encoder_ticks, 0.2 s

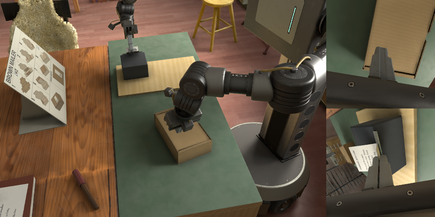R joints 76 60 -94 58 -56 53 -67, 550 -455 862, 21 77 -61, -15 -59 -80, 0. L joints 89 24 -95 74 -70 15 50, 597 148 885, -1 -35 -94, -100 2 0, 0. Torso joints 685. Base. Camera 923 801 1670, -28 -67 -69, -91 42 -4
2915,2732,980,2711,1415,2650,1283,0,3063,2326,969,2885,1252,2215,2621,0,685,0,0,2048

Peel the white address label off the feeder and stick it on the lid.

2882,2712,1062,2659,1317,2619,1203,1,3064,2323,968,2881,1251,2217,2621,0,684,0,0,2048
